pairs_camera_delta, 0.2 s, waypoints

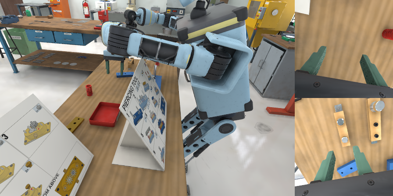R -130 -395 1233, -5 83 56, 99 11 -7, 37. L -186 -148 935, -7 91 41, -99 -11 9, 70. Base. Camera 1380, 5 -83 -56

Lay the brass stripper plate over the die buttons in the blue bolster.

R: position x=+0 y=+0 z=+0 | L: position x=-25 y=+23 z=-49 rotation rx=+1.6 ry=+1.2 rz=+0.2 | base forward=+0 left=+0 turn_left=+0.0
